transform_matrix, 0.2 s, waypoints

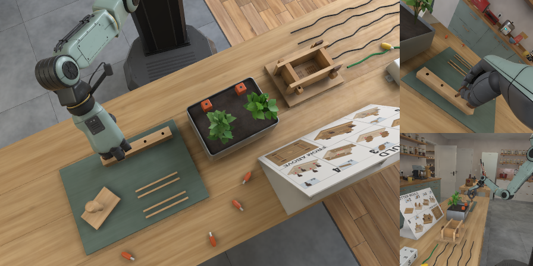R 649 -203 119, 1 -1 -100, 96 26 0, 3, tips 21 49 145, 28 72 149, 5 70 148, -13 48 80. Camera 916 -11 904, -28 4 -96, 26 96 -4
matrix: -0.264 0.965 0.005 0.649 0.964 0.264 -0.005 -0.203 -0.007 0.004 -1.000 0.119; gripper: 0.003; thumb: 0.021 0.049 0.145; index: 0.028 0.072 0.149; middle: 0.005 0.070 0.148; ring: -0.013 0.048 0.080

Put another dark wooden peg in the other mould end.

matrix: -0.265 0.964 0.001 0.632 0.964 0.265 -0.004 -0.176 -0.004 0.000 -1.000 0.141; gripper: 0.000; thumb: 0.022 0.057 0.142; index: 0.027 0.066 0.147; middle: 0.005 0.065 0.146
